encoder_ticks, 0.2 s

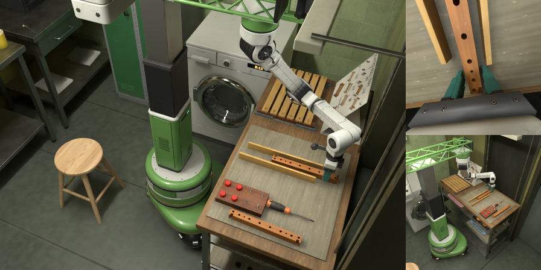R joints -49 38 86 95 -38 -96 -40, 734 -94 898, 0 0 -100, 0 100 0, 42. Torso joints 605. Base. Camera 673 -1287 2311, -28 62 -73, 91 40 -1
1487,2480,3024,3127,1615,951,1589,42,605,0,0,2048

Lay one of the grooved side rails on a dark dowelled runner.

1486,2475,3027,3116,1621,961,1595,42,605,0,0,2048
